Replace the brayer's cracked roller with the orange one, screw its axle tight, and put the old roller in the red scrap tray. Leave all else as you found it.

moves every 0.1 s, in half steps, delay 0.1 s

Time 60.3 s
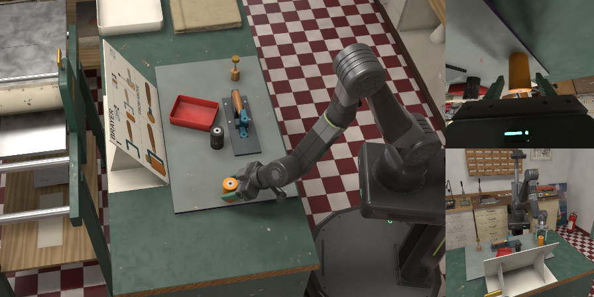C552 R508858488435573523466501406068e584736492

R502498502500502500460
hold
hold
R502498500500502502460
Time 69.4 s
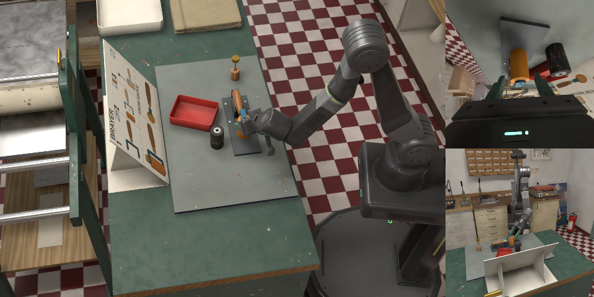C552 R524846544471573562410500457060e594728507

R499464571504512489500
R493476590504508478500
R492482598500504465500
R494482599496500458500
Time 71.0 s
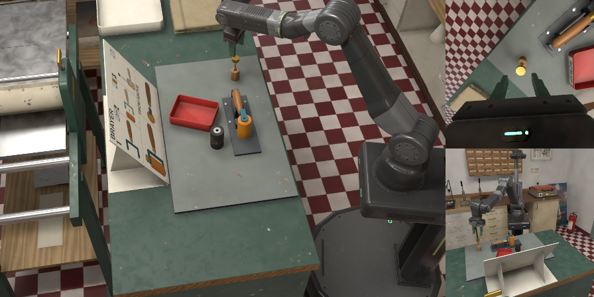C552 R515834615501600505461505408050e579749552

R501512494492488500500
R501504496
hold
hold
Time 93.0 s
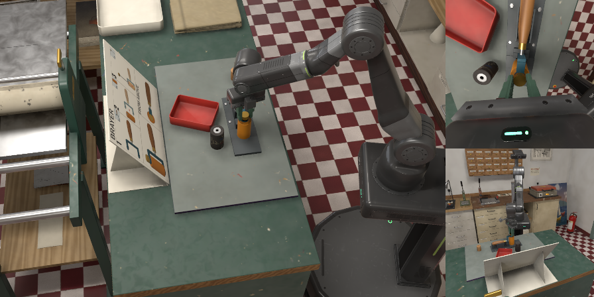C552 R522845548501600500597500523026e590731519

R502500500502608502500
R502500500502608500500
R502500500500608500500
R502500500500608500500
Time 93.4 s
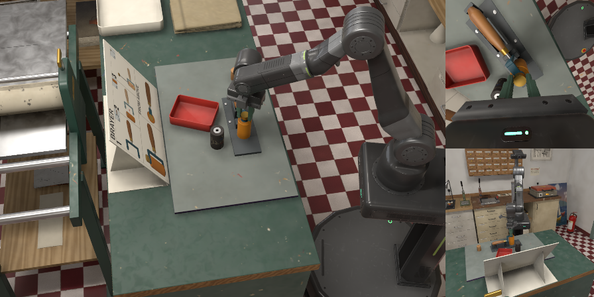C552 R522845548500600499583500444026e590731519

R502500500502608500500
R502500500502608500500
R502500500500608500500
R502500500500608500500
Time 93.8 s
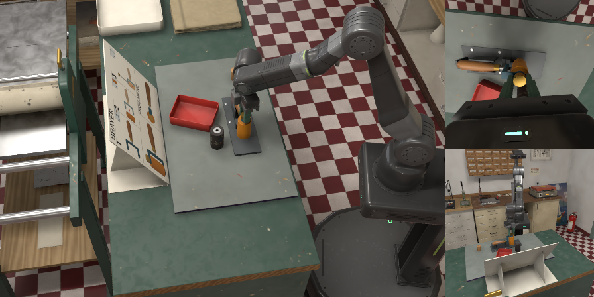C552 R522845548500600499514499401025e590731520

R502500500502608500500
R502500500502608500500
R502500500500608500500
R502500500500608500500
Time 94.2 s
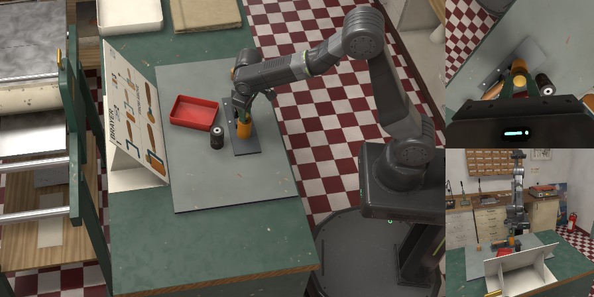C552 R522845548500600499436499423025e590731520

R502500498502608500500
R502500498500608500500
R502500500500608500500
R502500500500608498500
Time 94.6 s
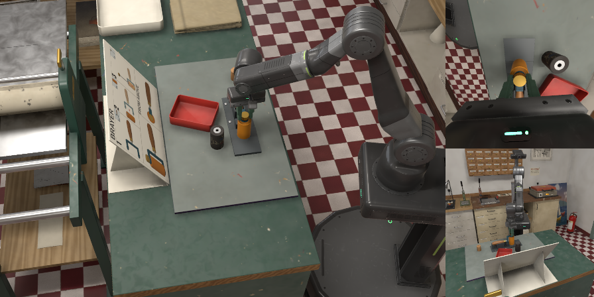C552 R522845548500600500400500495025e590731519

R502500498500608498500
R504500499500608500500
R504500499500608500500
R502500498500608500500
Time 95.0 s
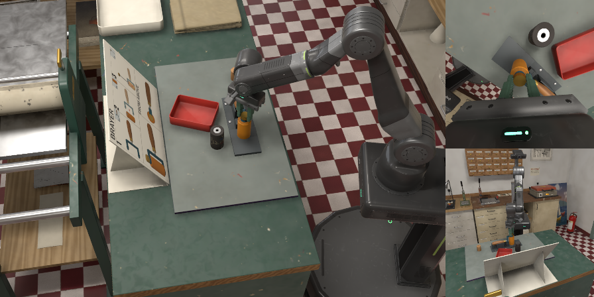C552 R522845548500600500429500570025e590731519

R502500500500608500500
R502500500498602500513
R502500500500568500500
R500500498500532500500
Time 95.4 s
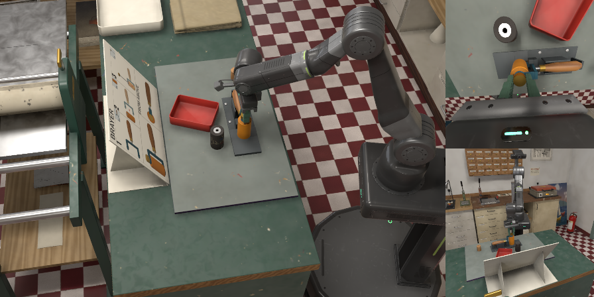C552 R522845548500600500493500600036e590731519

hold
R502498500500502500500
hold
hold
hold
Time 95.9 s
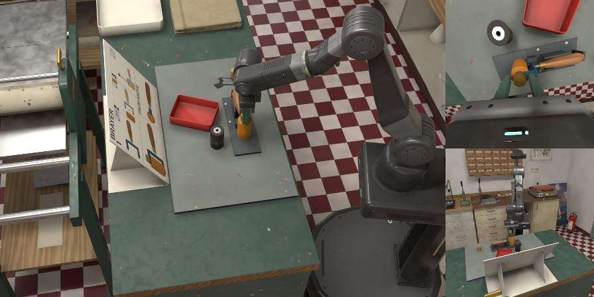C552 R522845548500600500496500600038e590731519

hold
R502498500500454500500
R502498500500408500500
R502500498500394500500
R502500498500392500500
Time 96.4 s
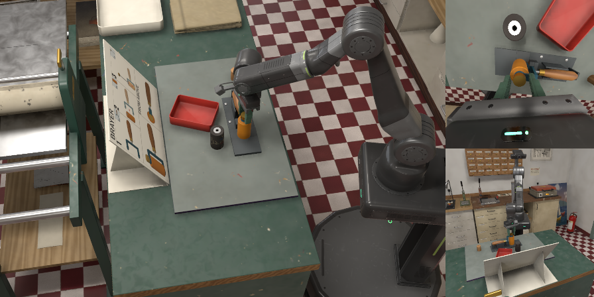C552 R522845548500600500444500583038e590731519

R502498498500392500500
R502498500500392500500
R502498500500392500500
R500498500500392500500
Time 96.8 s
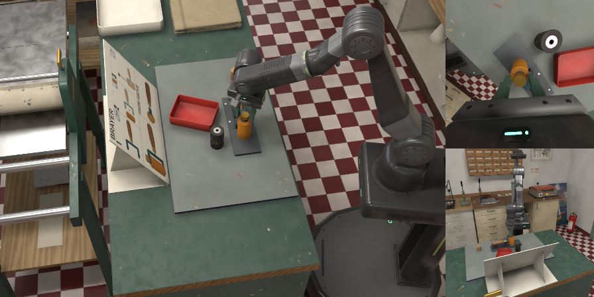C552 R522845548500600500401500514038e590731519

R500498498500392500500
R502500498500392500500
R502500500500392500500
R502498500500392500500
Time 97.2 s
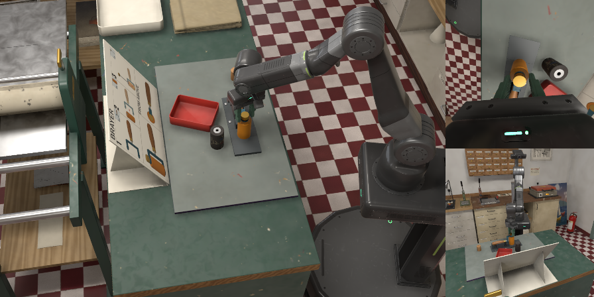C552 R522846548500600500423500436038e590731519

R502498498500392500500
R502498498500392500500
R502498500500392500500
R502498500500392500500
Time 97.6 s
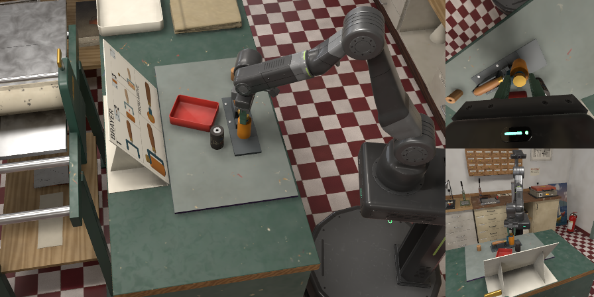C552 R522845548500600500495500400038e590731519

R502500500500392500500
R502500498500392500500
R502498498500392500500
R502498500502392500500
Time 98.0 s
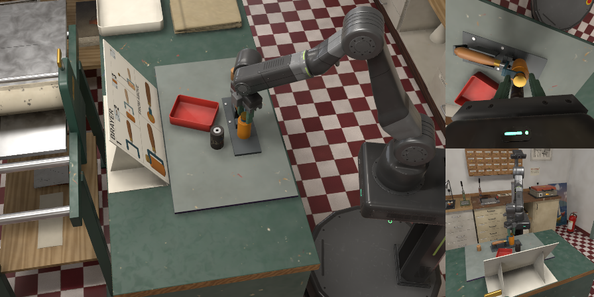C552 R522845548500600499570499429038e590731519

R502498500502392500500
R502498498500392500500
R500498498500392500500
R502500500500400500461
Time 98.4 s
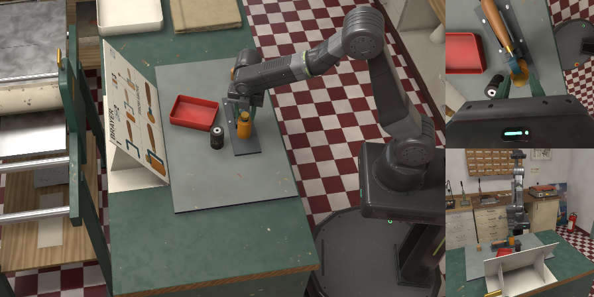C552 R522845548500600500599500514038e590731519

R502500500500434500500
R502498500500470500500
R502498498500490500500
hold
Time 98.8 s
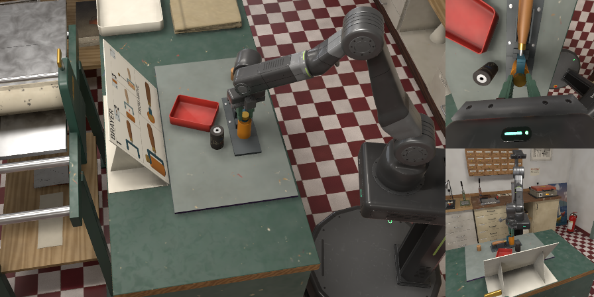C552 R522846548501600500593499536026e590731519

hold
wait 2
R502498500500546502500
R502498500500592502500
R500498498500606500500
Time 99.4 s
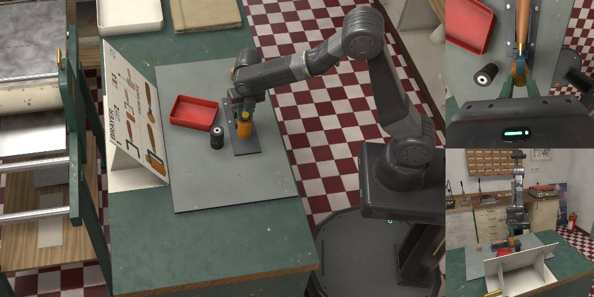C552 R522846548500600500599500512026e590731519

R500498498500606500500
R502498500500608500500
R502498500500608500500
R502498500500608500500
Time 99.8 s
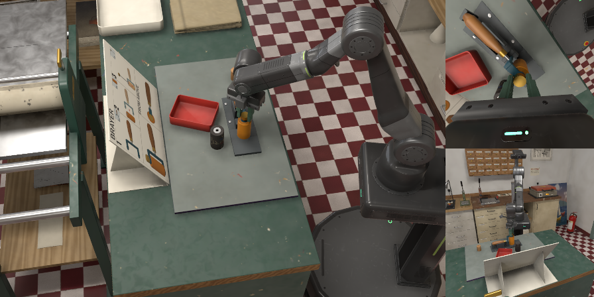C552 R522846548500600500576500435026e590731520

R502498500502608500500
R502498500502608500500
R502498498500608500500
R502498500500608500500
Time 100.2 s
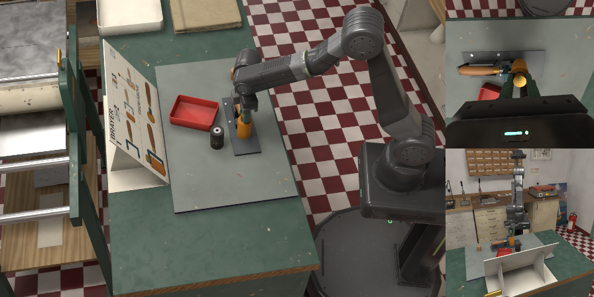C552 R522846548500600500504500400026e590731519

R502498500502608500500
R502498500502608500500
R502498498500608500500
R502498498500608500500
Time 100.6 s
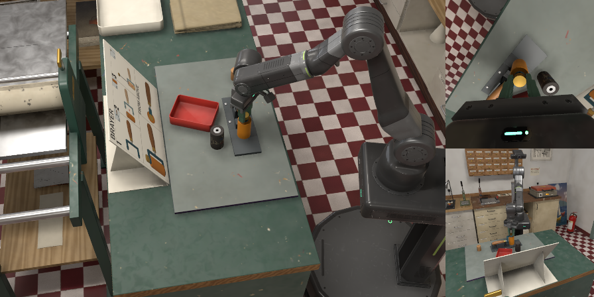C552 R522846548500600500429500430026e590731519

R502498498500608500500
R502498500500608500500
R502498500500608500500
R502498498500608500500
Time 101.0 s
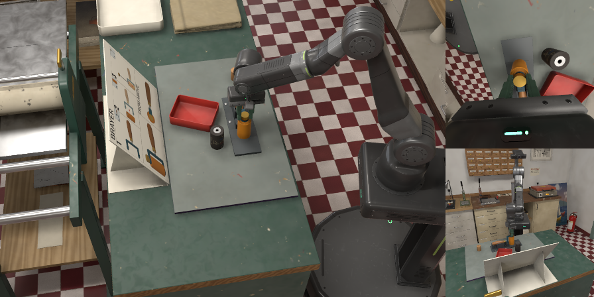C552 R522846548500600500400500505026e590731520

R502498498500608500500
R502498498500608500500
R502498498500608500500
R502498498500608500500
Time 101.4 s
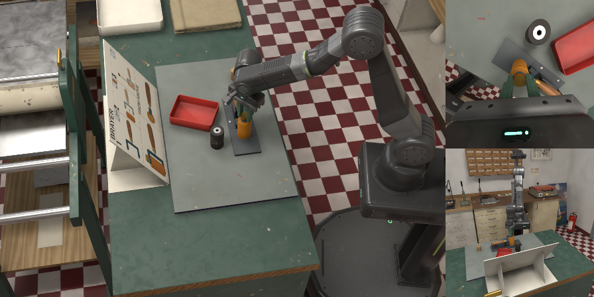C552 R522846548500600500437500577026e590731519

R502498498500602500513
R502498500500568500500
R502498500500532500500
hold
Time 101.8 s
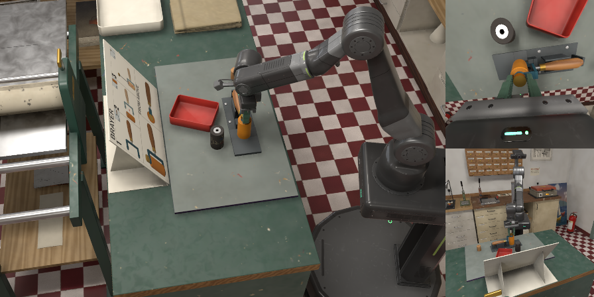C552 R522846548500600500493500600039e590731519

hold
hold
hold
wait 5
R502500500500454500500
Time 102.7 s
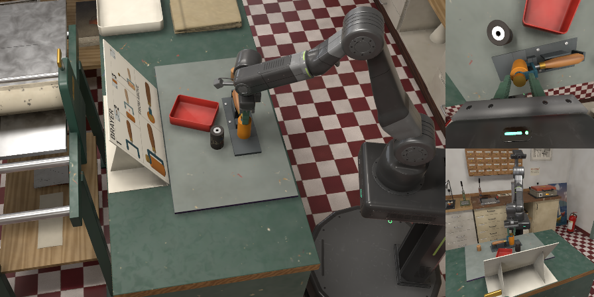C552 R522846548500600500495500600039e590731519

R502500500500408500500
R502498500500394500500
R502498498500394500500
R502498498500392500500
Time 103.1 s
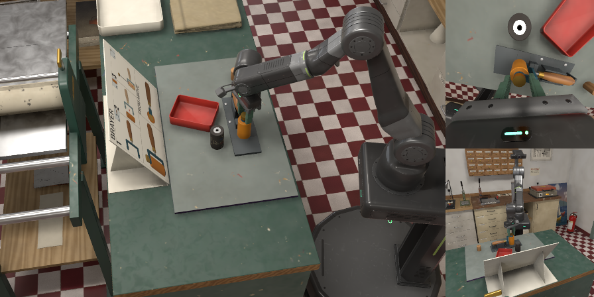C552 R522846548500600500436500576039e590731519

R502498500500392500500
R502498500500392500500
R502498500500392500500
R502498498500392500500
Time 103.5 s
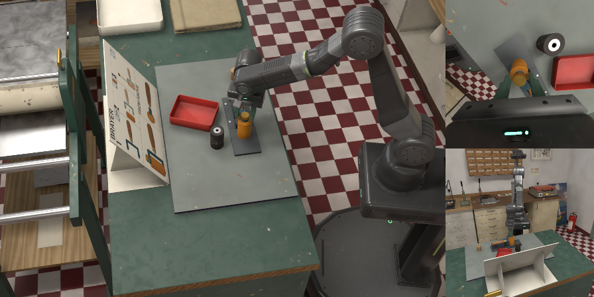C552 R522846548500600500400500504039e590731519

R502500498500392500500
R500500498500392500500
R500498500500392500500
R502498500500392500500
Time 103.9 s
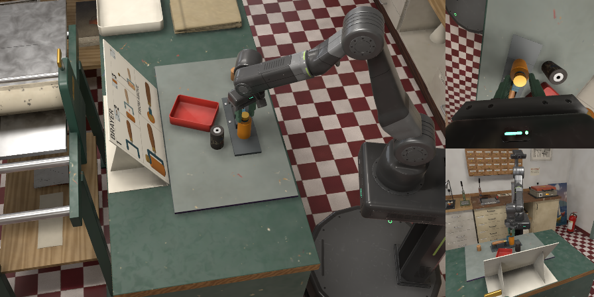C552 R522846548500600500430500429039e590731520

R502498500500392500500
R502498498500392500500
R502500498502392500500
R502500500502392500500
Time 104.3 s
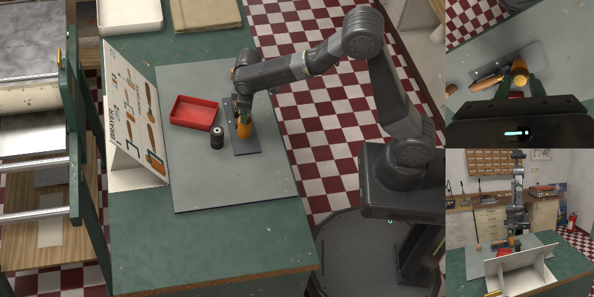C552 R522846548500600500505500400039e590731519

R502498500500392500500
R502498500500392500500
R502498498500392500500
R502498498500392500500
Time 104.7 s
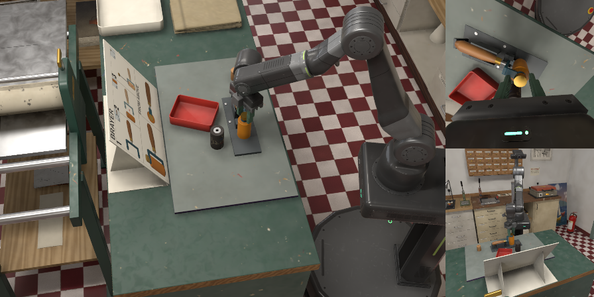C552 R522846548500600500577500437039e590731520

R502498500500392500500
R502500500500394500500
R502500498500400500461
R502498498500432500500
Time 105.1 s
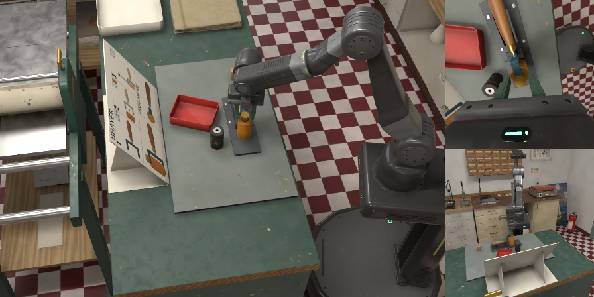C552 R522846548500600500599500513039e590731520

R502498500500468502500
hold
R502498500500498500500
hold
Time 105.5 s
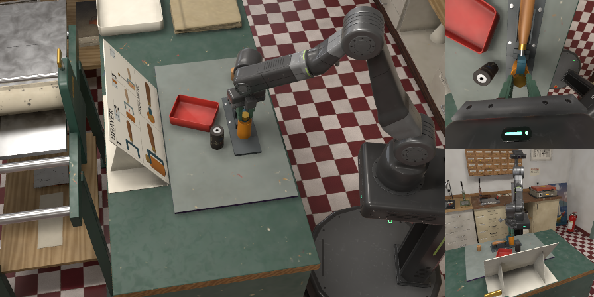C552 R522846548500600499593500536026e590731520

hold
hold
hold
R502498498502546500500
R502498498502592500500
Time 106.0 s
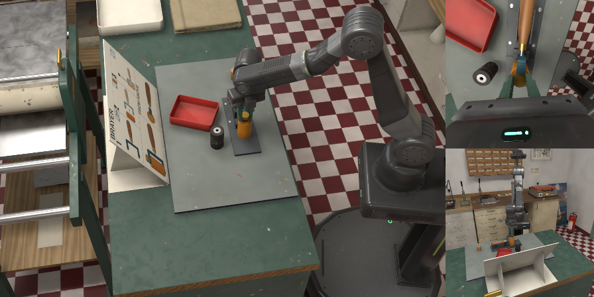C552 R522846548500600500597500522026e590731520

R502498498500608500500
R500498500500608500500
R500498500500608500500
R502498500500608500500
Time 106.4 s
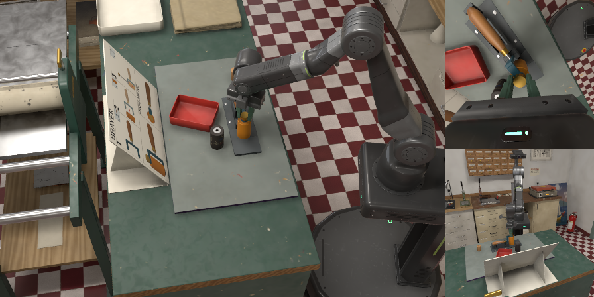C552 R522846548500600500582500443026e590731520

R502498498500608500500
R502498498502608500500
R502498500502608500500
R502498500500608500500
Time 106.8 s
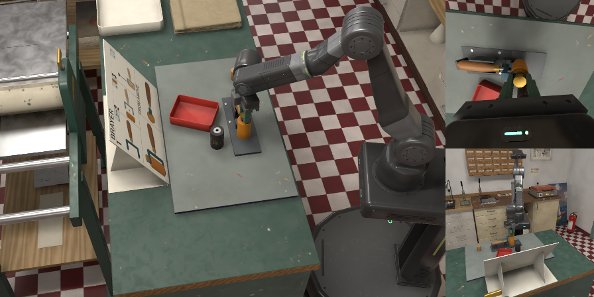C552 R522846548500600500514500401026e590731519

R502498500500608500500
R502498500500608500500
R502498500500608500500
R502500500500608500500
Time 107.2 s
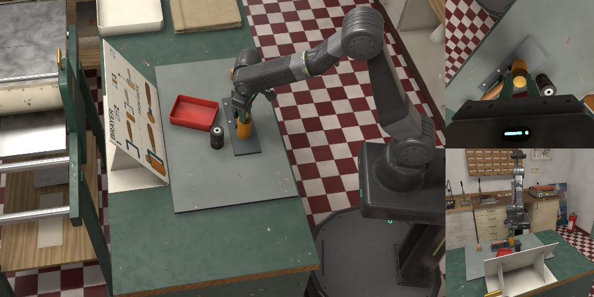C552 R522846548500600500436500423026e590731520

R502500500500608500500
R502498500500608500500
R502498500500608500500
R502498502500608500500
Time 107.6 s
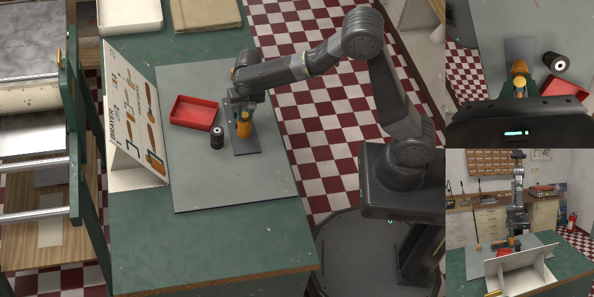C552 R522846548500600500400500495026e590731519

R502498502500608500500
R502500500500608500500
R502500500500608500500
R504498501500608500500
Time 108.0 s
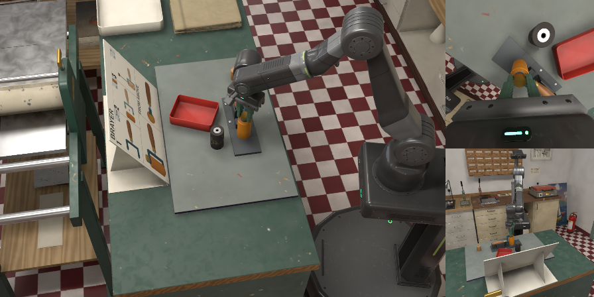C552 R522846548500600500429500570026e590731520

R504498501500610500500
R504498501500604500500
R502498500500570500500
R500500500500534500500
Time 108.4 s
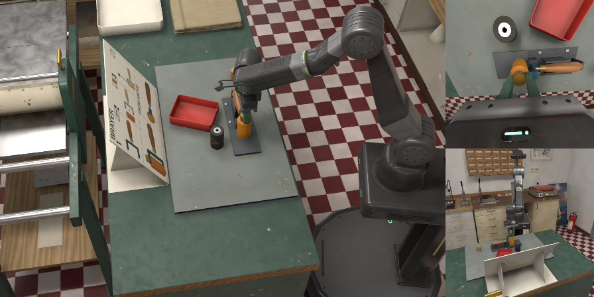C552 R522846548500600499489501599026e590731520

R500500500
hold
hold
R502500500502504500518
hold
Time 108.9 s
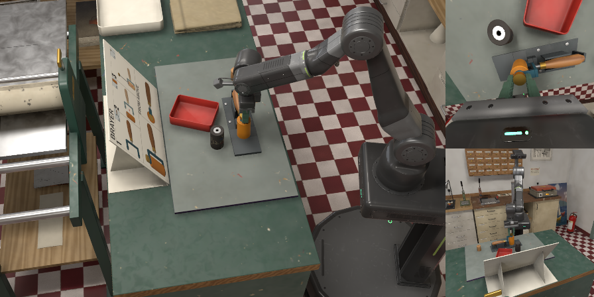C552 R522846548500600500494500600026e590731520

R502500500500502500500
hold
hold
hold
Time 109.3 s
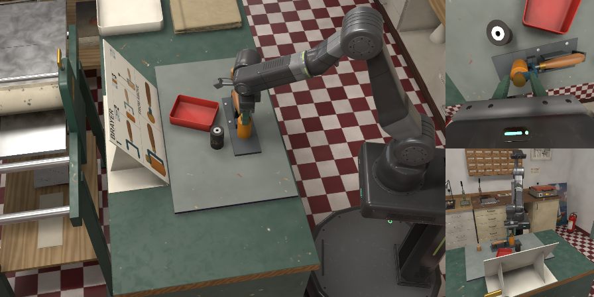C552 R522846548500600500495500600044e590731520

R502490498
R502478498
R499462494502496500532
R497450483504490499500
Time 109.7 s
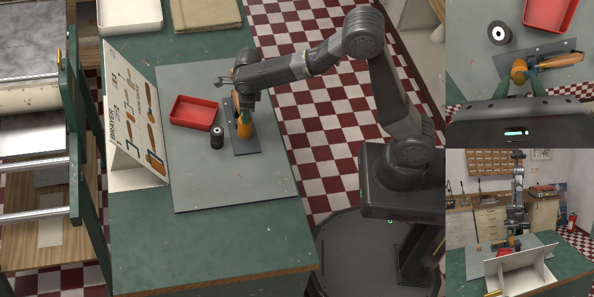C552 R522843548500600500495500600044e592730519

R492458476513478498500
R491482474523460498500
R490500476529450495500
R490506480533446496500
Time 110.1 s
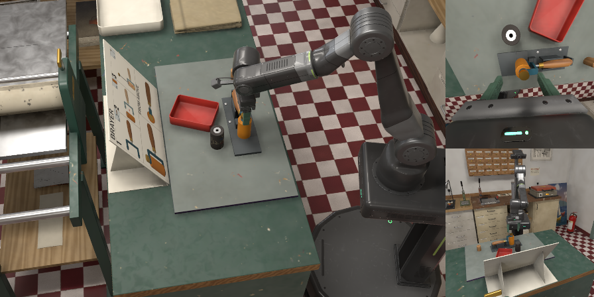C552 R520836543500599513473488595076e594728513

R491504482533446496500
R493502482532446494500
R491504484530446493500
R491506484528446493500
